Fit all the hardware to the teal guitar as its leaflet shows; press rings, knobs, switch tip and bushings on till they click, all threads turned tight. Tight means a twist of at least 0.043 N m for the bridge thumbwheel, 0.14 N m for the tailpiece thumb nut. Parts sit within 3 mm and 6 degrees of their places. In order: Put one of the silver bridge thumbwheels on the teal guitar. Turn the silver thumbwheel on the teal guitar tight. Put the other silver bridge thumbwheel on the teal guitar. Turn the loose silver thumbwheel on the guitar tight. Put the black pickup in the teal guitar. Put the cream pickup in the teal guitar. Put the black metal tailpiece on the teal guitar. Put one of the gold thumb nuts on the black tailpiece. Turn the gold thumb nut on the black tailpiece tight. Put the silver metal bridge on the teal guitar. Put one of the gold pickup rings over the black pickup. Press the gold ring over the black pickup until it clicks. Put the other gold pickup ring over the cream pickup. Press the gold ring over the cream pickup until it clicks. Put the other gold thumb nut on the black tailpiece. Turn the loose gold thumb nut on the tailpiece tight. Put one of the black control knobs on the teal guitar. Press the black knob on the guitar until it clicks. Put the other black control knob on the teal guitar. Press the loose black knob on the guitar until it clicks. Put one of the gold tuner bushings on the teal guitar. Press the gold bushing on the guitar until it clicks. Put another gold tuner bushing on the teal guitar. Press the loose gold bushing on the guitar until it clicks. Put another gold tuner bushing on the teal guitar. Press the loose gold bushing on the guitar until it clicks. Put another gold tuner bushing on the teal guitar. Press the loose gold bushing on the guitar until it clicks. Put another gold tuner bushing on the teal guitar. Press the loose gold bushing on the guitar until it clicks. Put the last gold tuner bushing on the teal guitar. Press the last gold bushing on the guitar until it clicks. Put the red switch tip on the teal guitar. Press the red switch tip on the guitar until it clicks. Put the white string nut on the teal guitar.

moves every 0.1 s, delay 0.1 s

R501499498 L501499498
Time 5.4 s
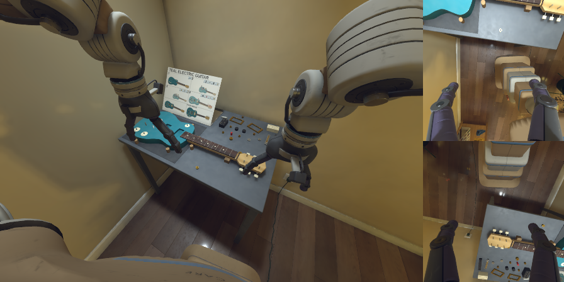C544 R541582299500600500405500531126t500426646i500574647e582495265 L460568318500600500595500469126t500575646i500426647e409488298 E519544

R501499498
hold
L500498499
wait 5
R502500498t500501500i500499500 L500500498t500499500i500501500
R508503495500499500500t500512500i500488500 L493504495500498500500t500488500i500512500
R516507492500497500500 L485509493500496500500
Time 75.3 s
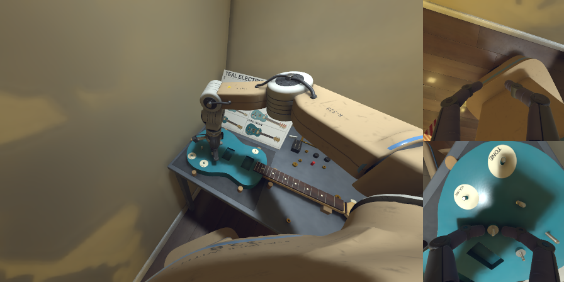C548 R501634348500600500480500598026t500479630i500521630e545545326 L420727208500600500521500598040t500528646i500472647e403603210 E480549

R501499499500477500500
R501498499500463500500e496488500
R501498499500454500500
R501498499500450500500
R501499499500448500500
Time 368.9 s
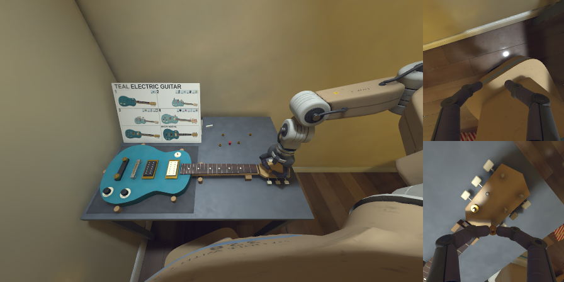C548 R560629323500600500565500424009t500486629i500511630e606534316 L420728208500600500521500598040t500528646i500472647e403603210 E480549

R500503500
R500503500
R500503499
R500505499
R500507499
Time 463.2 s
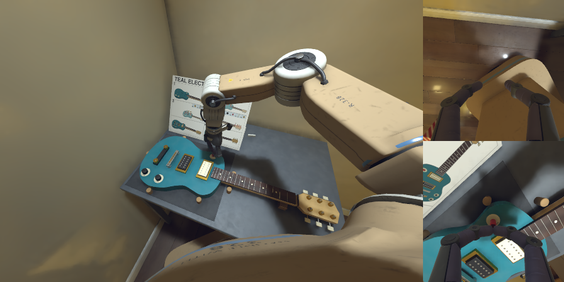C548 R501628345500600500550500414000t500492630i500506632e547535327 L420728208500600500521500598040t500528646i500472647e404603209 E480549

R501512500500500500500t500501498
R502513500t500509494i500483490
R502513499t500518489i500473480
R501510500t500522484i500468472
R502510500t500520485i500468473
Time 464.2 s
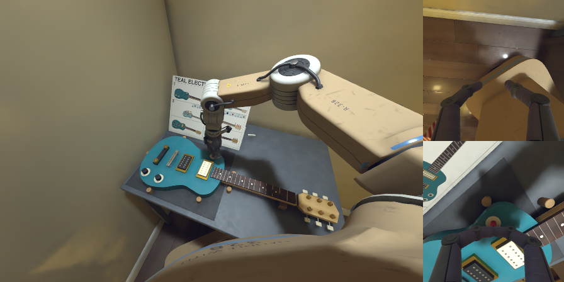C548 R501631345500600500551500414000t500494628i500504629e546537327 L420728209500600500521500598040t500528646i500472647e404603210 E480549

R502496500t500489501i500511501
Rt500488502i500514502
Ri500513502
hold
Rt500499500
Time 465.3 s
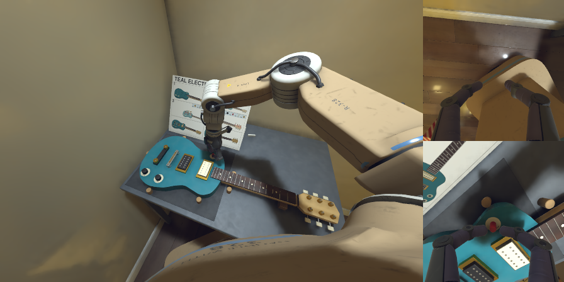C548 R501633345500600500550500414019t500482630i500518631e545537326 L420728208500600500521500598040t500528646i500472647e403603209 E480549

R501503499
hold
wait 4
R502499500
hold
hold
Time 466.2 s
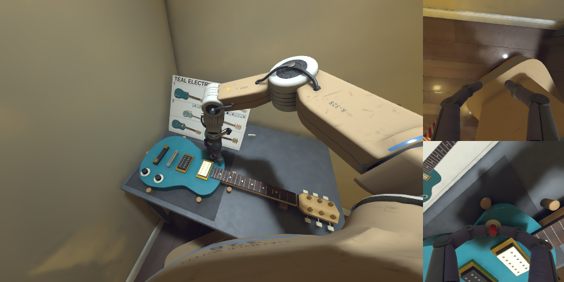C548 R502634345500600500550500414019t500482630i500518631e545538326 L420728208500600500521500598040t500528646i500472647e403603209 E480549

hold
Rt500506500i500495500
hold
Ri500495500
Rt500499499i500499499
Rt500500499i500498498
Ri500498498
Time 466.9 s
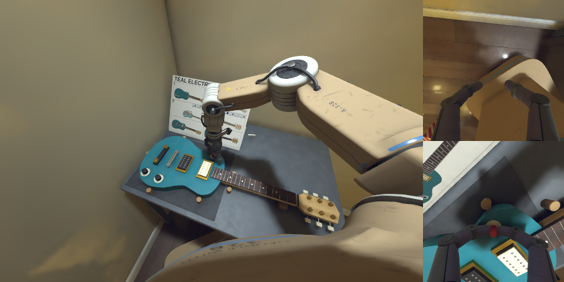C548 R502634345500600500550500414010t500486630i500513630e545538326 L420728208500600500521500598040t500528646i500472647e403603209 E480549

R501498499t500503499i500496498
R501497499i500497499
R501495499
R501495499t500503499i500497499
R501495499
hold
Ri500497499
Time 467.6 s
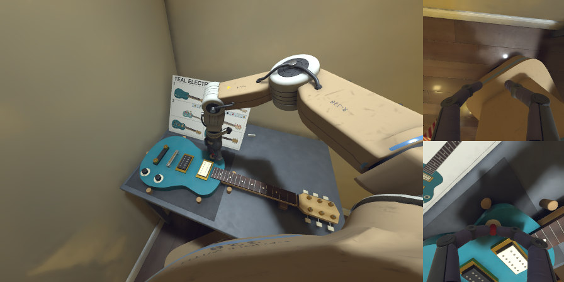C548 R502633345500600500550500414008t500487630i500512630e546537326 L420728208500600500521500598040t500528646i500472647e403603209 E480549

Rt500503498
hold
Rt500502499i500498499
Rt500500501i500500499
Rt500498500i500502500
Rt500495500i500505500
Rt500495499i500505500
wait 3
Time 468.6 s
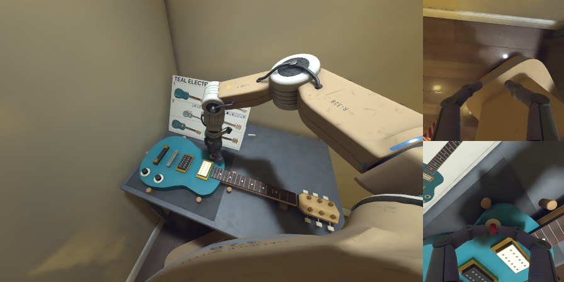C548 R502632345500600500550500414019t500481630i500517630e546537326 L420728208500600500521500598040t500528646i500472647e403603209 E480549

R501497499i500501500
R501495499
R501490499
R501486499
R501482499
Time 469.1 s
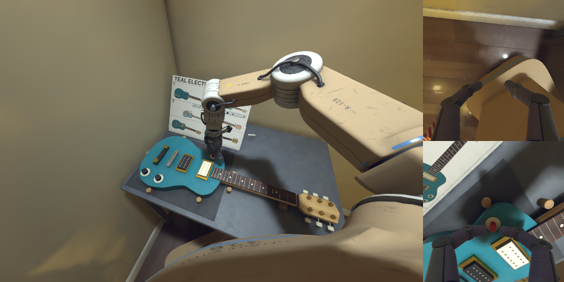C548 R502629345500600500550500414020t500481630i500518630e546535326 L420728208500600500521500598040t500528646i500472647e403603209 E480549

R501478499
R501481500
R501490499
hold
hold
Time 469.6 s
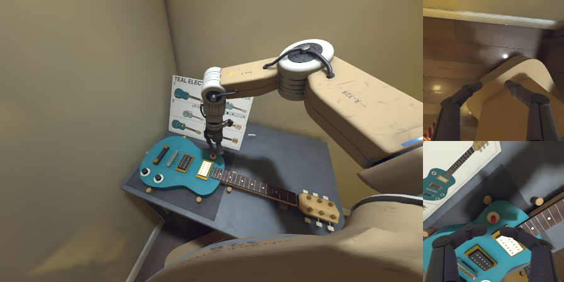C548 R501622345500600500550500414020t500481630i500518630e548530326 L420728208500600500521500598040t500528646i500472647e403603209 E480549

hold
Rt500498503i500502503
Rt500487512i500514512
Rt500469517i500534518
Rt500455514i500544515
Rt500462506i500539506
Rt500473499i500528499
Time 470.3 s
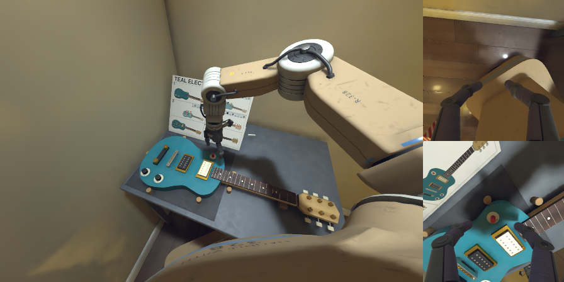C548 R502622345500600500550500414105t500438649i500560649e547531326 L420728208500600500521500598040t500528646i500472647e403603209 E480549

hold
Ri500507498
Rt500498499
R505499497500503500500t500512500i500488500
R512499493499510501500
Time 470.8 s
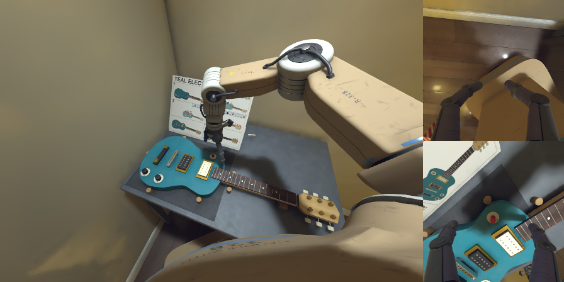C548 R502622344500600500549500413126t500428647i500572647e548531327 L420728208500600500521500598040t500528646i500472647e403603209 E480549

R521500490498518502500t500512500i500489500
R529500490497524502500t500507499i500490499
R537500494496529502500t500505499i500490499
R543501499496533502500t500505500i500489500
R548501507496535502500t500505500i500488500
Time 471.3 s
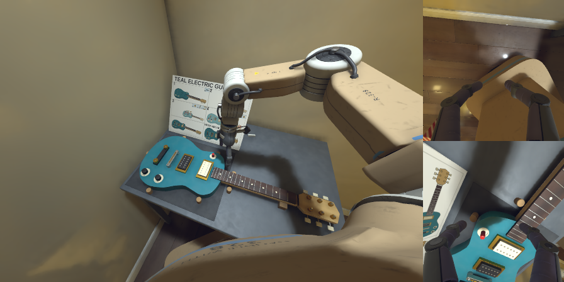C548 R518623341495600496504496400093t500443646i500553646e569534329 L420728208500600500521500598040t500528646i500472647e403603209 E480549

R547501515497534502500t500507500i500488500
R547502521497534501500t500508500i500488500
R545502525497532500500t500508500i500488500
R542501527498529500500t500508500i500495500
R540500529498529500500t500508500i500495500e514500495
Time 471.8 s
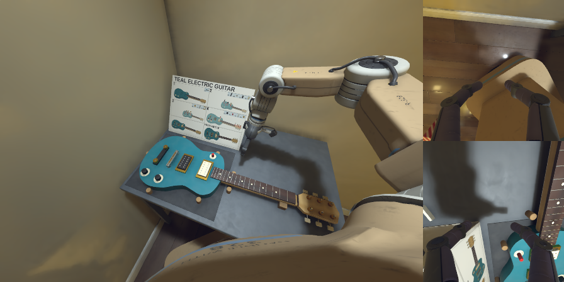C548 R542625353490599495446490416066t500454646i500537647e588537325 L420728208500600500521500598040t500528646i500472647e403603209 E480549

R540500532498529500500t500508500e507500497
R539500534499529500500t500504500e501501501
R536501534500529500500t500505500
R535501536500530499500t500502500i500497500
R528500536501532499500t500505499i500492499
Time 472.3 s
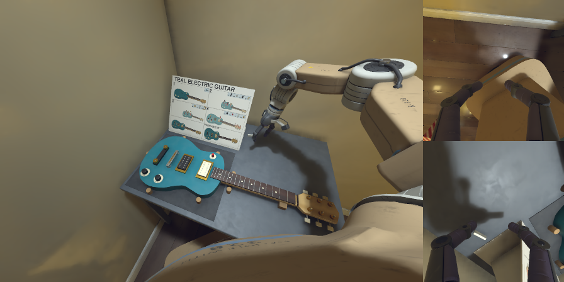C548 R563626372487599498410487458056t500463646i500535647e587538325 L420728208500600500521500598040t500528646i500472647e403603209 E480549

R517498535504534499500t500502500i500497500
R501500528506532498500i500502500
R480503517508525497500
R470506507508516497500
R475509502507508498500
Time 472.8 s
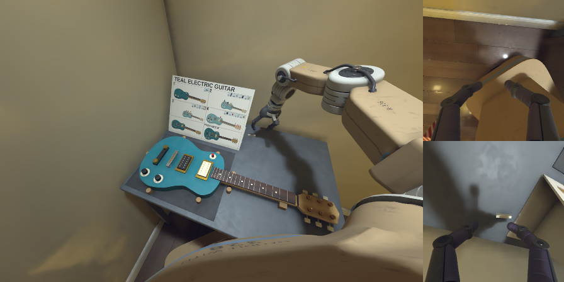C548 R560628385492599513400492505053t500465646i500534647e581542327 L420728208500600500521500598040t500528646i500472647e403603209 E480549

R486510500504503499500
R494505499
hold
hold
hold
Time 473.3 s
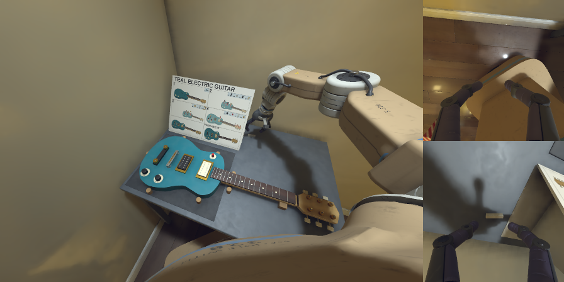C548 R557631386494598517401492508053t500465646i500534647e580544327 L420728208500600500521500598040t500528646i500472647e403603209 E480549

hold
hold
R499498498
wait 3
R499508500
R498517501
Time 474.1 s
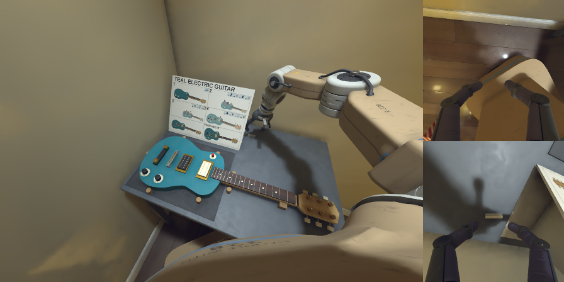C548 R556632386494598517401492508053t500465646i500534647e580545327 L420728208500600500521500598040t500528646i500472647e403603209 E480549

R498520501
R498516501
R499512500
R499506500
R500503499
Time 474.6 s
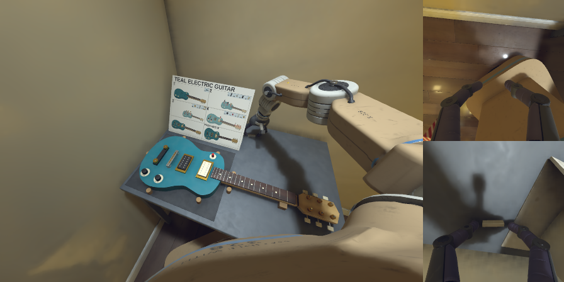C548 R556640387494598516401492508053t500465646i500534647e574550327 L420728208500600500521500598040t500528646i500472647e403603209 E480549

R500500499
hold
Rt500505500i500495500
hold
R500499498500500501500t500505500i500495500
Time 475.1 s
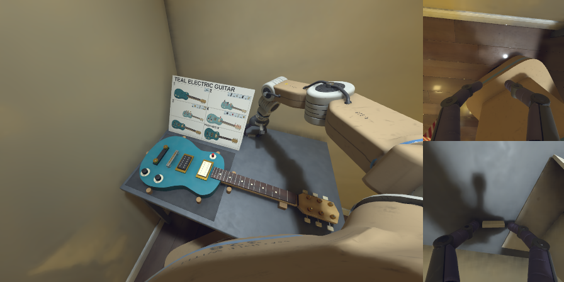C548 R556641387494598517401493508048t500467646i500532647e573551327 L420728208500600500521500598040t500528646i500472647e403603209 E480549

Rt500505500i500495500
Rt500505500i500495500
Rt500505500i500495500
Rt500501500i500499500
Rt500506498i500491497
Rt500513496i500482494
Rt500518494i500475491
hold
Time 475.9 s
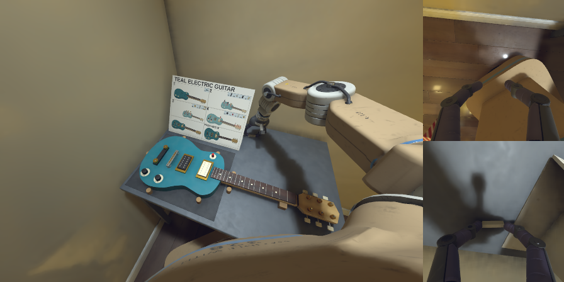C548 R556641387493598516401492508036t500473645i500526646e574551327 L420728208500600500521500598040t500528646i500472647e403603209 E480549

hold
R500496498t500516495
R501493498
R501489497
R502486495500499500500
R507482490499495499500t500514496i500477492
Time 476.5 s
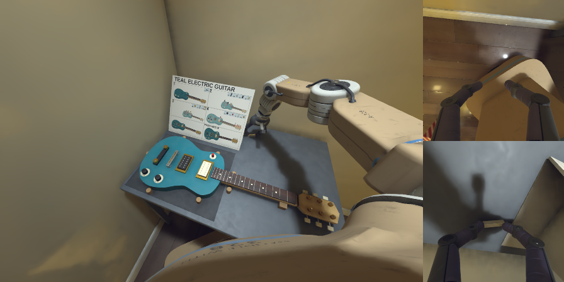C548 R556638387493598517401492507031t500476645i500524646e577548327 L420728208500600500521500598040t500528646i500472647e403603209 E480549

R512481484498489498500t500509498i500484495
R519486473497479497500t500504499i500490497
R523492463496469496500
R516496458496465495500t500506499i500487496
R504496455495465494500t500508498i500485495
